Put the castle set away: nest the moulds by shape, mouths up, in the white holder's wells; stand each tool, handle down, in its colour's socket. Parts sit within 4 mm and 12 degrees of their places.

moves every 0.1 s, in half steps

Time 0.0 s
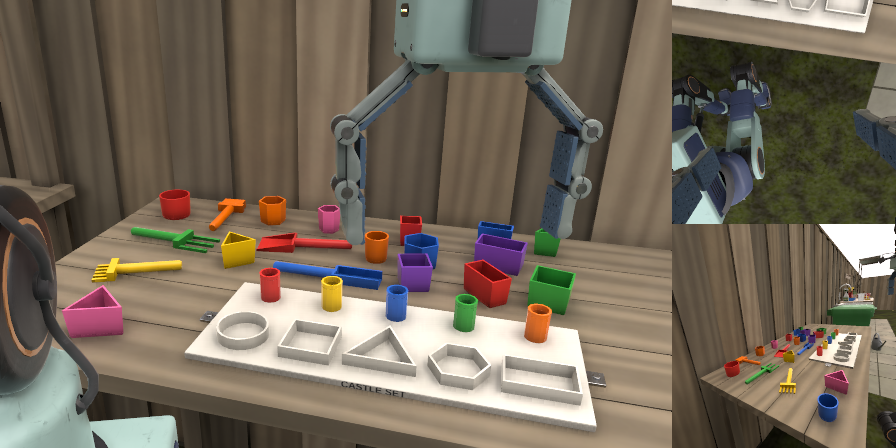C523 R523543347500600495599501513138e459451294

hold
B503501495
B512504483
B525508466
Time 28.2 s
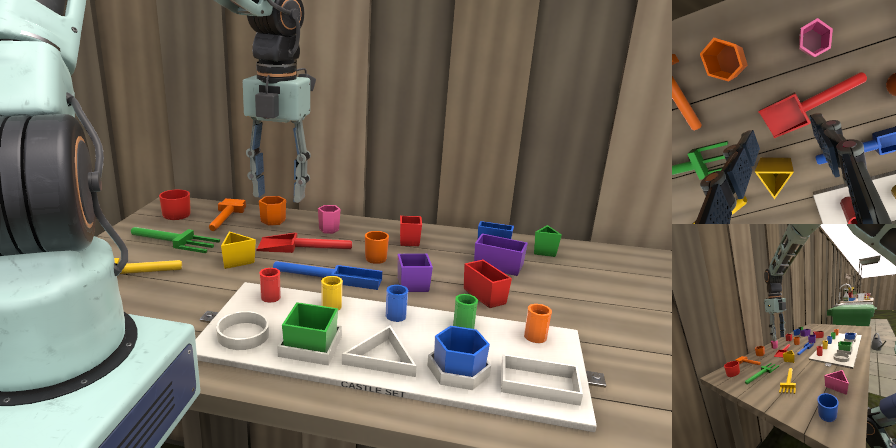C523 R477584491500600499595500469061e428480424

R480500603502502499500
R480504601502502499500
R483510592
R489518567
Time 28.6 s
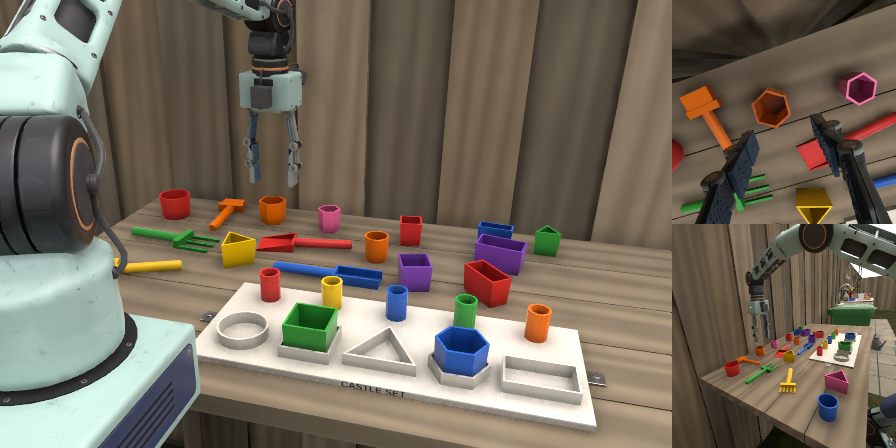C523 R473585510500600499595499468061e433495435

R494522541
R496514518
hold
R501498502
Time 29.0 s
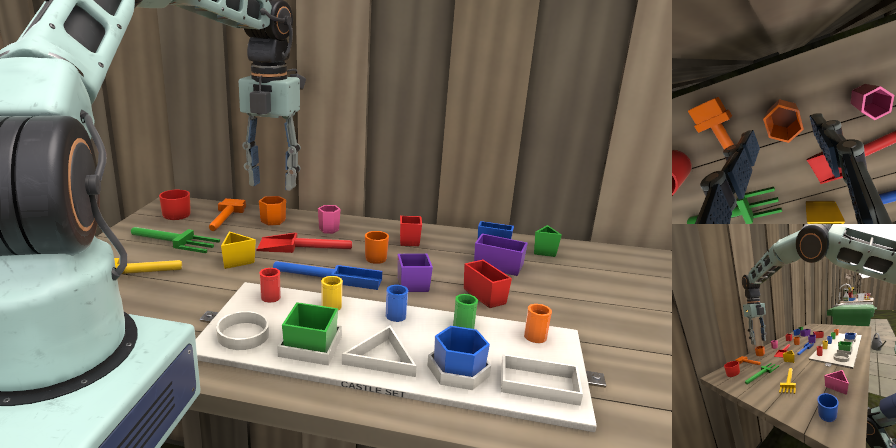C523 R472588515500600500595500468061e435500438

hold
R502500499
R499502498
R498512499
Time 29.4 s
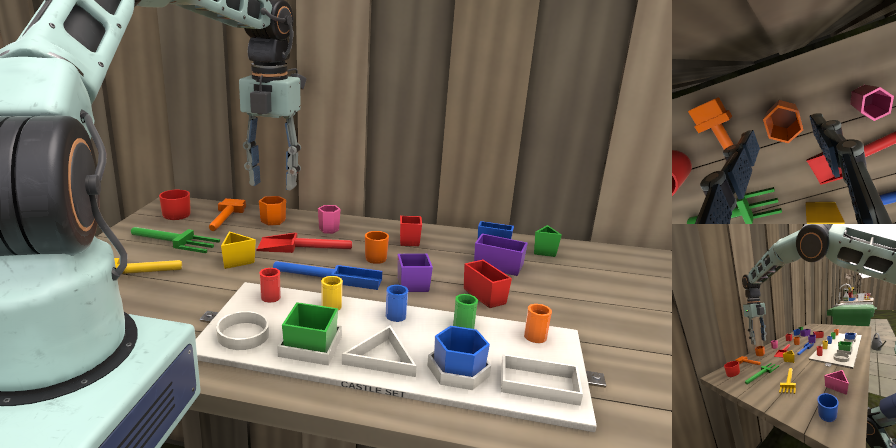C523 R472588515500600500595500468061e435499438

R498526499500502500500
R498532499
R499528498
R499522498
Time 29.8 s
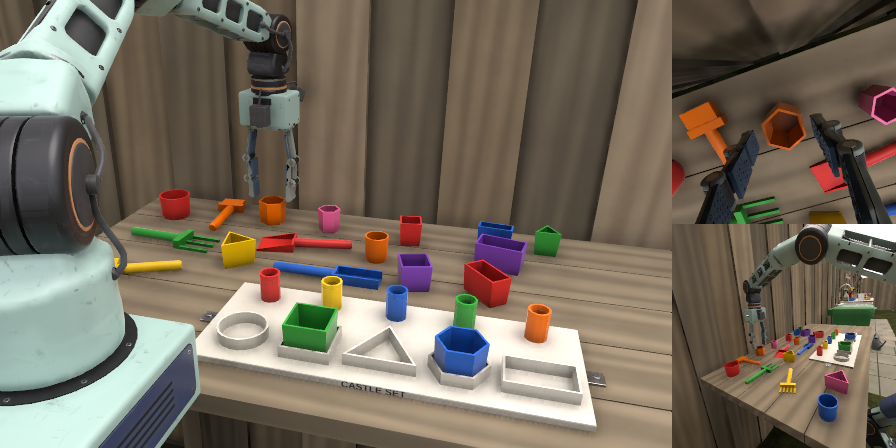C523 R472594515500600500595500467061e434501438

R500516500
R500508500e495508503
hold
R500500500
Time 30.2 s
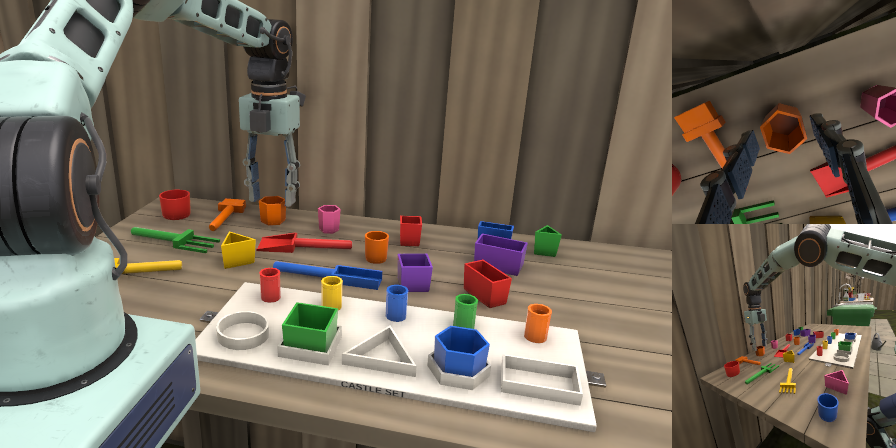C523 R472596515500600500594500467061e433503439

R500500500500500500480
hold
hold
hold
